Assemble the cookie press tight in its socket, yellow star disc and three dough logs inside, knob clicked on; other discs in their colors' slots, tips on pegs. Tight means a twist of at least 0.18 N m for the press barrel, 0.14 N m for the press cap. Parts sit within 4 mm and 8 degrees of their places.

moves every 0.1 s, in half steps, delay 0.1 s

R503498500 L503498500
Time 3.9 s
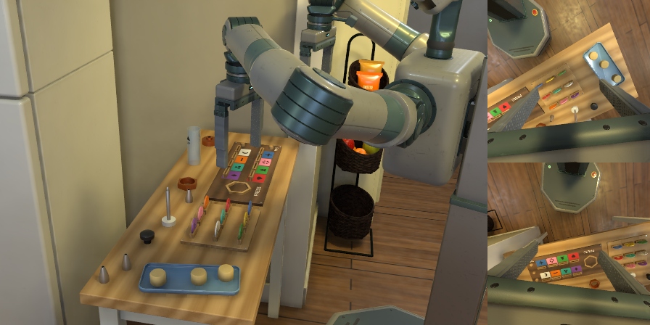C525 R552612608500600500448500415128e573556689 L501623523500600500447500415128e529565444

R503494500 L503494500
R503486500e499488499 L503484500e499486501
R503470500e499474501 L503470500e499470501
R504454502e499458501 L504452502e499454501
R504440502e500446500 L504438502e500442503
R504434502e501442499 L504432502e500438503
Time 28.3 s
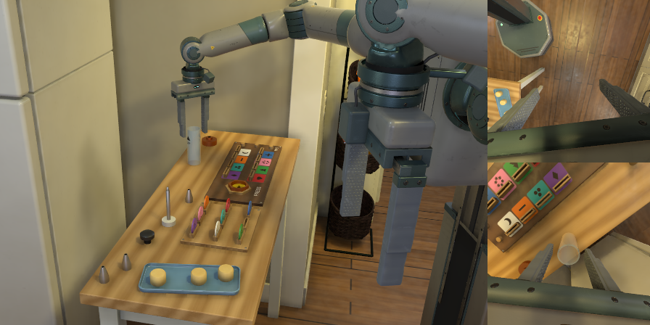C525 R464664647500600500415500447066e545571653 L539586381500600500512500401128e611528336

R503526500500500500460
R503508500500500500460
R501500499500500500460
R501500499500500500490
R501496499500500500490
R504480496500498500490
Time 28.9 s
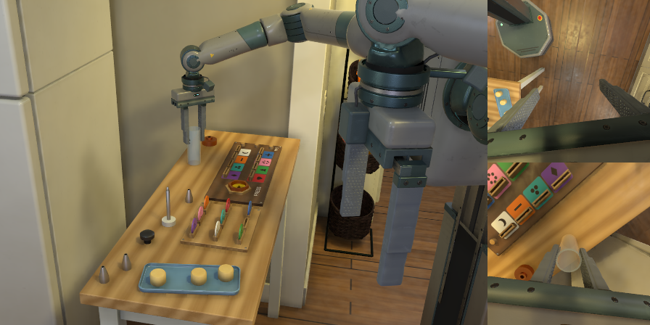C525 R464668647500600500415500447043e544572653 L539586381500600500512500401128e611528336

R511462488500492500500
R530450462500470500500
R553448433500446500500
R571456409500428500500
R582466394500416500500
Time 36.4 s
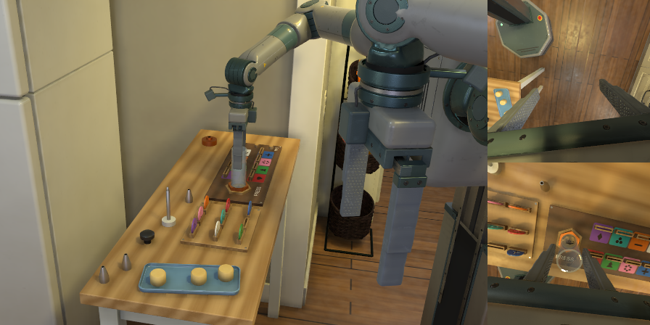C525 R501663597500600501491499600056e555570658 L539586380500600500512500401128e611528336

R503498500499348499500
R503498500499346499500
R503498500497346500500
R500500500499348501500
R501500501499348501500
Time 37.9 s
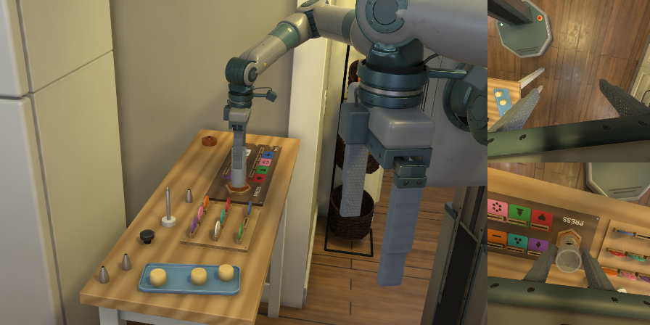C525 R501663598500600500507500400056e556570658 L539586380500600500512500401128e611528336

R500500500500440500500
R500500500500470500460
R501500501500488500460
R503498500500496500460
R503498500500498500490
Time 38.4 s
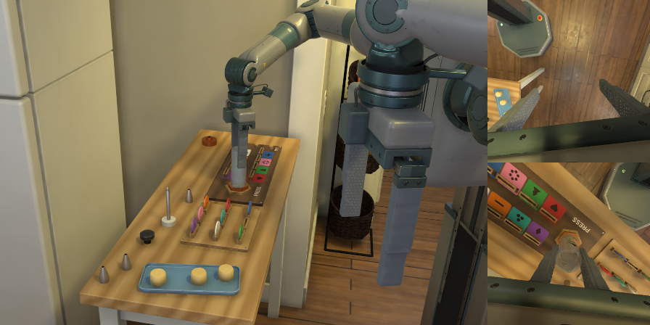C525 R501663598500600500533500405043e555570658 L539586380500600500512500401128e611528336

R503498500500506500490
R503498500500530500490
R503498500500562500500
R503498500500596500500e493494498
R503498500501622499500
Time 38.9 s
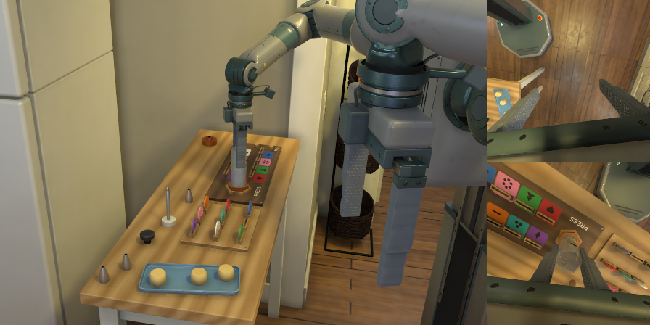C525 R501663598499600500506500400043e556570658 L539586380500600500512500401128e611528336

R503498500501638499500
R503498500501644499500
R503498500500648500500
R503498500500648500500
R503500500500648500500
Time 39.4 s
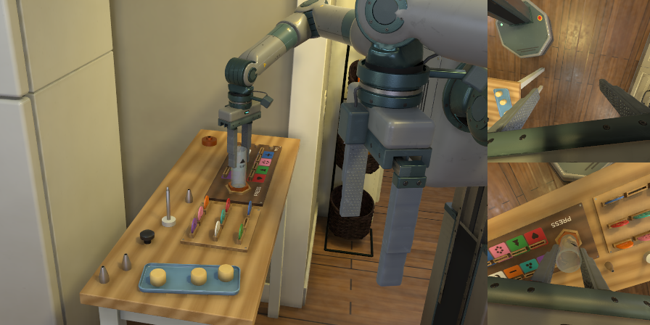C525 R501663598499600500421500439043e555570658 L539586380500600500512500401128e611528336

R503500500500648500500
R503500500500648500500
R503498500500648500500
R503498500500648500500
R503498500499648499500e496498498
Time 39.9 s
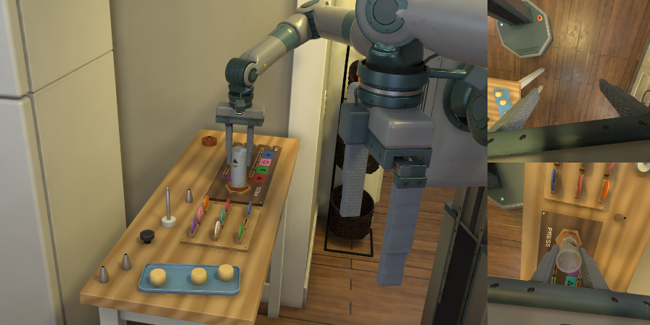C525 R501663598499600500406499535043e556571658 L539586380500600500512500401128e611528336

R503500500500648500500
R503498500500648500500
R503498500500648500500
R501498499500648500500
R501498499500648500500
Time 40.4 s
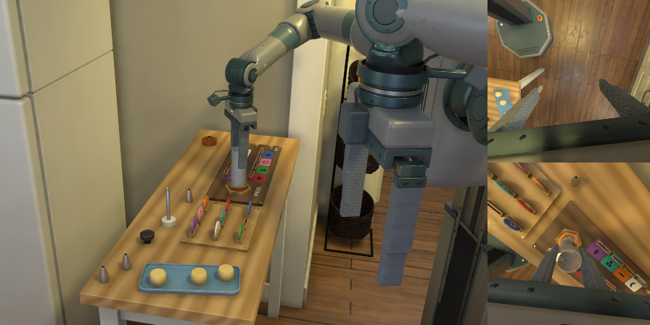C525 R501664598499600500481500598043e556571658 L539586380500600500512500401128e611528336

R501498499500648500500
R501498499500648500500e497500500
R501498499500648500500
R500498500500650500500
R500498500500646500500
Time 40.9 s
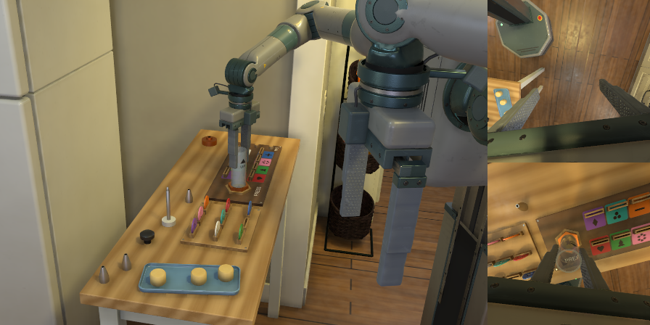C525 R501664598500600500573500568043e555571658 L539586381500600500512500401128e611528336

R500498500500636500500
R500498500501622501500
R501498501501606501500
R501498501501588501500e497496500
R501500501500558503500
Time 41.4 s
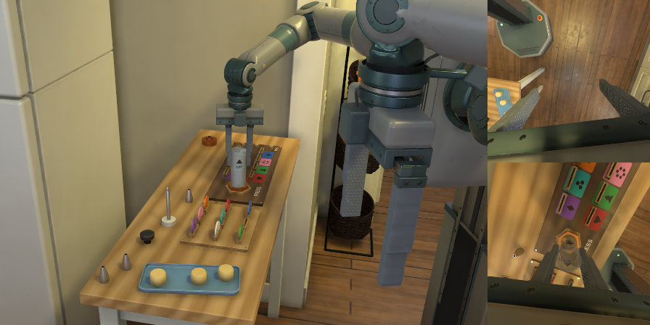C525 R501664598500600500600500495043e555571657 L539586380500600500512500401128e611528336

R501500501500532503500
hold
hold
hold
hold
R501500501500506500513
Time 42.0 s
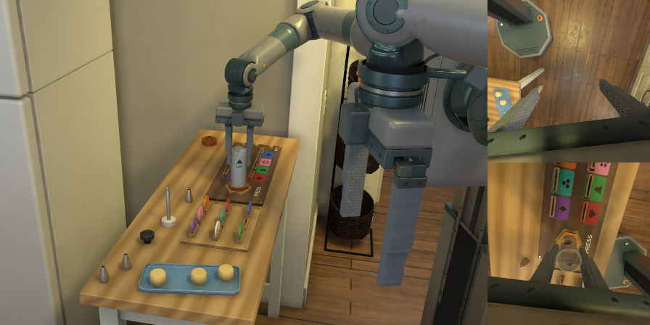C525 R501664598500600500599500483043e555571658 L539586380500600500512500401128e611528336

hold
hold
hold
R501492499
R501472499
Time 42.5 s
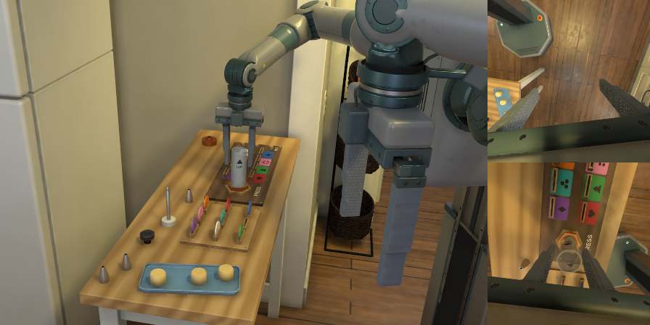C525 R501664598500600500598500481056e555571658 L539586380500600500512500401128e611528336

R501446499
R499418496500498500500
R495404483500494500500
R483426442500478500500
R470460401500462500500
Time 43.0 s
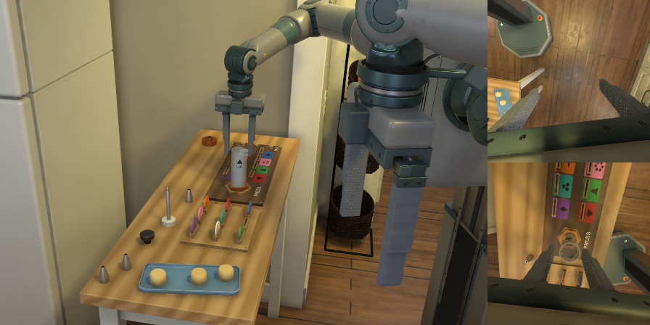C525 R500651596499600500598501483056e555568658 L539586381500600500512500401128e611528336

R463498366500450500500e366526440
R464520352500444500491
R474532346500442500500
R486536343500442500500
R496536343499442499500e367542394
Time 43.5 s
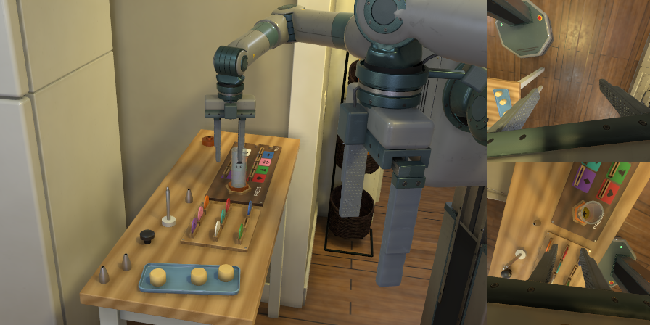C525 R493652570500600501599500517047e528575643 L539586380501600500512500401128e611528336

R503536342497442500500e375542381
R506536342497442500500e383540376
R509538342499442501500e392544368
R510538343499442501500e401544360
R511538342499442501500e410542355
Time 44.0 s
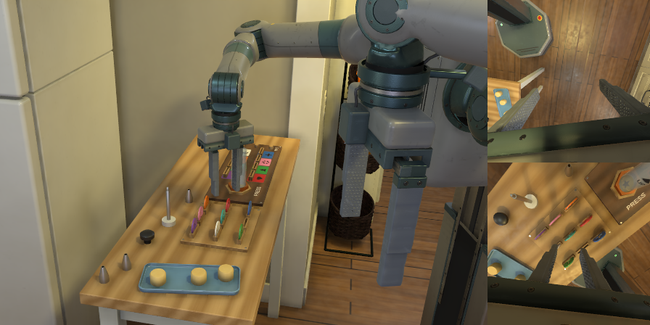C525 R493660538500600501584500554047e504584619 L539586380500600500512500401128e611528336

R510538343499442501500e420538348
R511538345499442501500e432536346
R511542348499444501500e443534347
R511546356497446500500
R509552384497456500500
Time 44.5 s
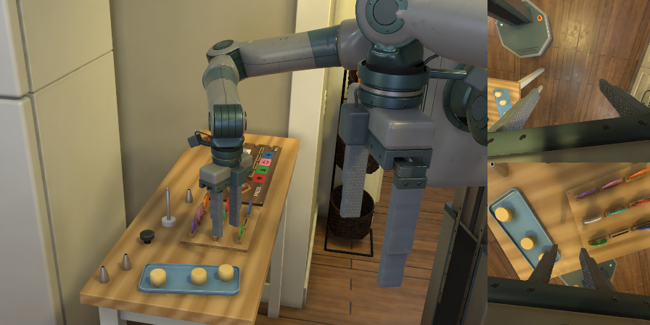C525 R495668507500600501556499583047e490591588 L539586380500600500512500401128e611528336

R507548418497468500500
R505534455499482501500
hold
hold
hold
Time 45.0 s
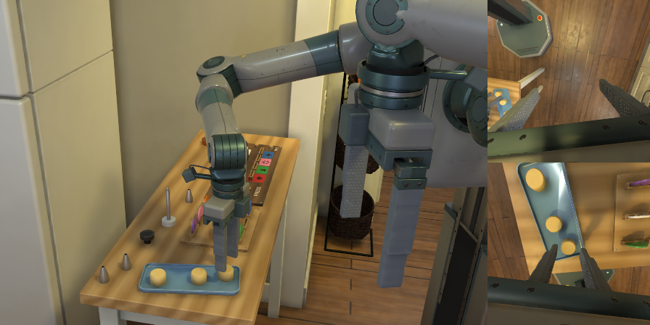C525 R496675494500600500540500591047e489595577 L539586380500600500512500401128e611528336

hold
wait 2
R500498503
R500498506
hold
hold
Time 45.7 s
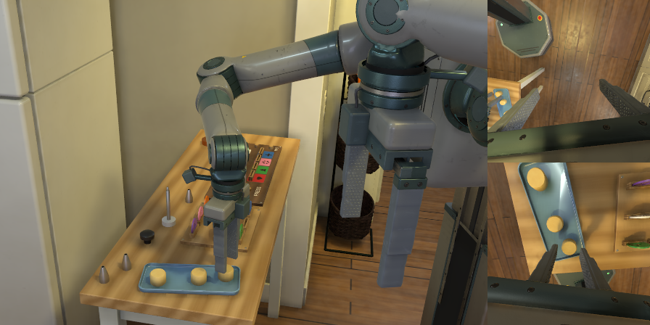C525 R496676494500600500540500592047e489595577 L539586380500600500512500401128e611528336

hold
R501500501
R501508501
R500520503
R500530503
R500536503
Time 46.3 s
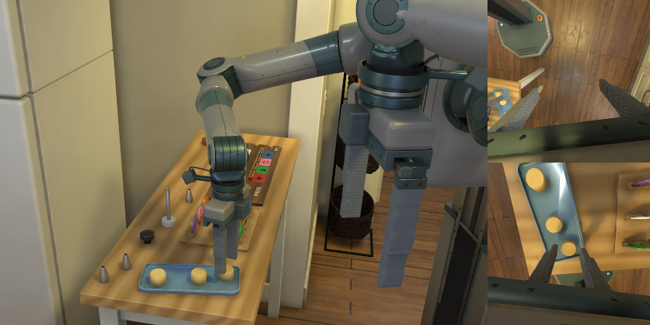C525 R495677494500600500540500592047e489597578 L539586380500600500512500401128e611528336

R500528503
R501516501500500500497
hold
R501500501500500500497
hold
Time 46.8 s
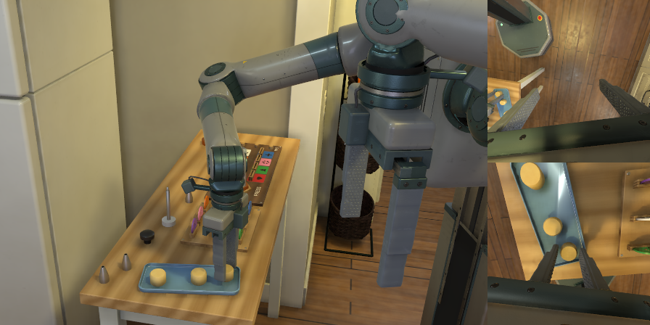C525 R495682494500600500540500591041e490599577 L539586380500600500512500401128e611528336

R501498501500500500497
hold
R501498501500500500497
hold
R503498503500500500497
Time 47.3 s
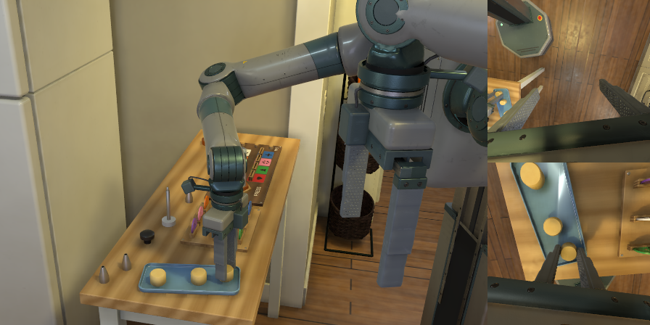C525 R495682494500600500540500591035e490599577 L539586380500600500512500401128e611528336

hold
R503496503
R503478506500500500497
R502458514500498500500
R503440548499492501500e497456548
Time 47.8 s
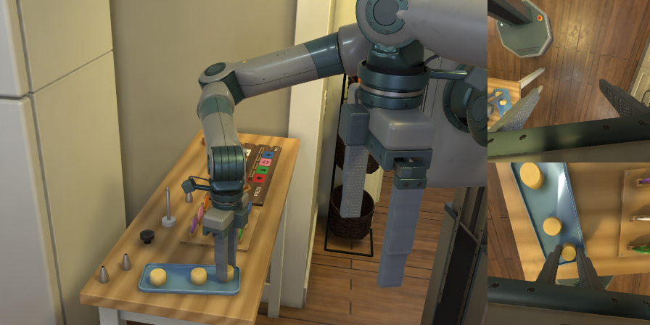C525 R495680494500600500540500592032e490598578 L539586380500600500512500401128e611528336

R505432587499488501497e507444588
R506432621500482500500e519438620
R509438642499480499500e535438638
R510442652500478497500
R511446656501478499500
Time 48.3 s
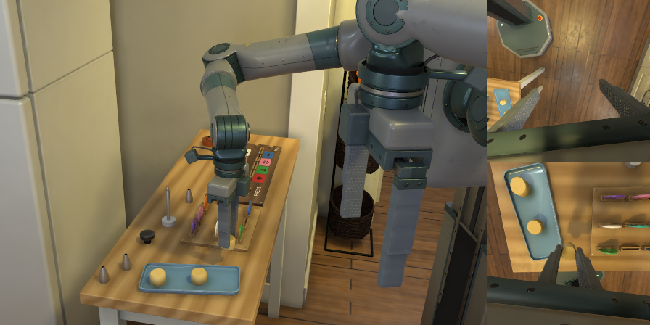C525 R496668513500600500531501595030e494586601 L539586380500600500512500401128e611528336

R511448656501476499500
R511450656500476500500
R511450656500476500500e601444640
R510450658500476500500e613440635
R511450659501478499500
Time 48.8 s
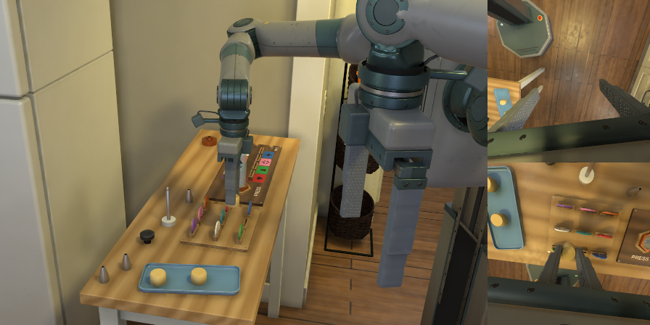C525 R498658544500600499515501599030e512575630 L539586380500600500512500401128e611528336

R510450658501478499500
R513450658501478499500
R511450656500476500500
R511454656500476500500
R512462651500478500500
